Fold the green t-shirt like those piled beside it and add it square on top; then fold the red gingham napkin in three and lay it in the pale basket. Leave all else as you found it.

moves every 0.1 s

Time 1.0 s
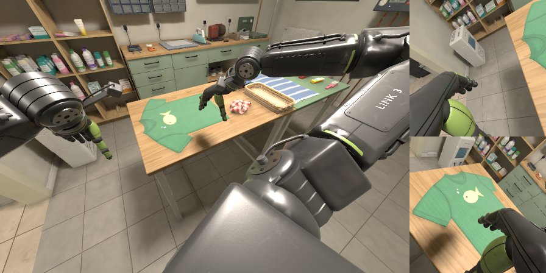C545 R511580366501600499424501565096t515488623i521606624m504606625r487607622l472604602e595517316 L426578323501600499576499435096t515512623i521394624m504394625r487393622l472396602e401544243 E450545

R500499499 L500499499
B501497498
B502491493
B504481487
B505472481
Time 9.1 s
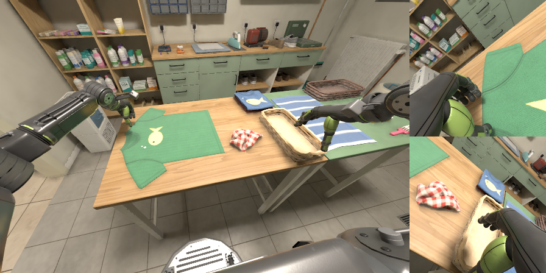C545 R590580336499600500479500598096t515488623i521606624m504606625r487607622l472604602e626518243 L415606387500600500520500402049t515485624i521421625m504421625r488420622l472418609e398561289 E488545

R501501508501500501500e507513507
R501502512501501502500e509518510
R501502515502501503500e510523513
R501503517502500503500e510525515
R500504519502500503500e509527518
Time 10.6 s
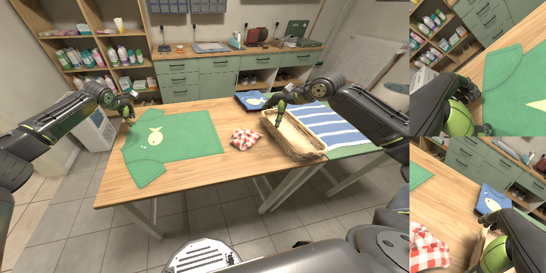C545 R575590376485599503483494598096t515488623i521606624m504606625r487607622l472604602e625564288 L415605387500600500520500402049t515485624i521421625m504421625r488420622l472418609e398561289 E488545

R460501529
R456498526499500499500
R454496523499499498500
R452494520499499498500
R452491517500499497500e458504533
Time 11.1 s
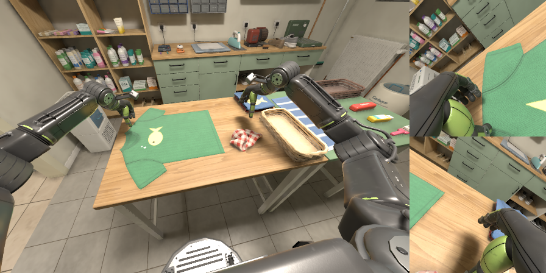C545 R552590391486599500482497598096t515488623i521606624m504606625r487607622l472604602e606570310 L415605387500600500520500402049t515485624i521421625m504421625r488420622l472418609e398561288 E488545

R452489513500499496500e457503529
R454489509500499496500e458498526
R457488506500500496500e460494522
R459487504500500496500e463493517
R463487501501499497500e465492515
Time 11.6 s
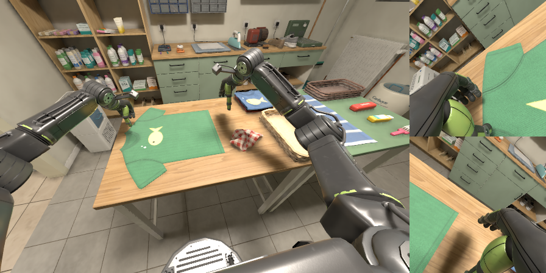C545 R525584396494600499480500598096t515488623i521606624m504606625r487607622l472604602e583569323 L415605386500600500520500402049t515485624i521421625m504421625r488420622l472418609e398560288 E488545

R467488499501499497500e469494511
R472489498501500497500
R477491498501500497500
R483492498500500498500
R488494498500500498500
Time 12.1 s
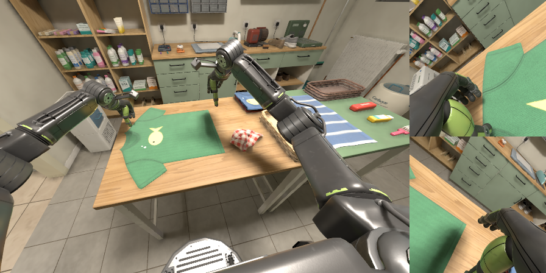C545 R513579396499600499480500598096t515488623i521606624m504606625r487607622l472604602e570565327 L415605386500600500520500402049t515485624i521421625m504421625r488420622l472418609e398560288 E488545

R493496498
hold
hold
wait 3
R501498498
hold
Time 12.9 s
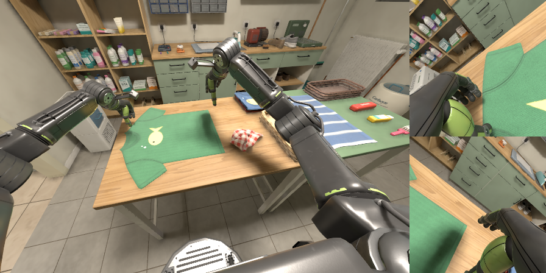C545 R511578396500600500480500598096t515488623i521606624m504606625r487607622l472604602e569564328 L415605386500600500520500402049t515485624i521421625m504421625r488420622l472418609e398560288 E488545

hold
hold
R500500500
R500503500r500497500l500498501
R499506501t500509502i500496501m500497500
R499508502t500504501m500495500r500496500l500498501
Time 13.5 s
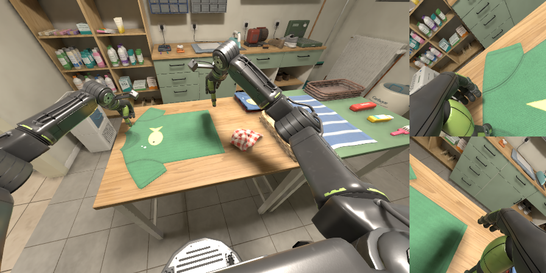C545 R511580397500600500480500598096t515493624i521603625m504605625r488604622l472602603e569564328 L415605386500600500520500402049t515485624i521421625m504421625r488420622l472418609e398560288 E488545

R499510503t500503501i500496501m500495500r500497500l500499501
R498511503t500508501i500495501m500498500r500495500l500496502
R498510503t500503500i500497500m500496500l500499500
R499510503t500508501i500496501m500497500r500495500l500496502
R499511503t500500499i500498499m500496500l500501500
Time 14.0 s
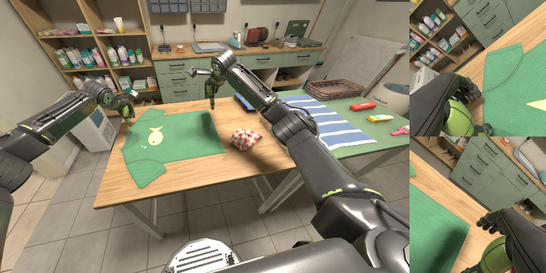C545 R510586399500600500480500598085t515498625i521598626m504599625r488598622l472600605e567567328 L415605386500600500520500402049t515485624i521421625m504421625r488420622l472418609e398560288 E488545

R499511503t500505500i500497500m500498500r500496500l500495502
R498511503t500516501i500492501m500495501r500497500l501496502
R498510503501499500500t500502500i500496500m500495500r500495500l501495502
R499511503t500498499i500498499m500495500l500497502
R499511503t500496499i500500499m500496500r500495500l500498501
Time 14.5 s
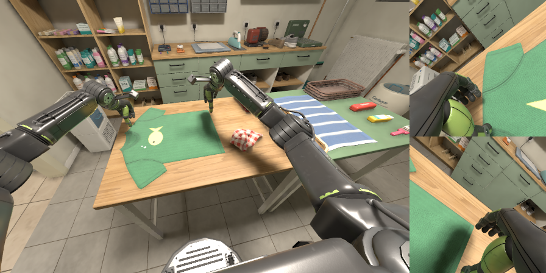C545 R509593401500600500479500598072t515504625i521591626m504592625r488591622l472594608e566570327 L415605386500600500520500402049t515485624i521421625m504421625r488420622l472418609e398560288 E488545

R498511503t500500499i500497500m500495500l500497501
R498510504t500503500m500498500r500496500l500495501
R499510503t500515499i500491500m500496499r500497500
R499510503t500504500i500497500m500495500r500495500l500495500
R499511503t500502500i500496500m500495500l500497500
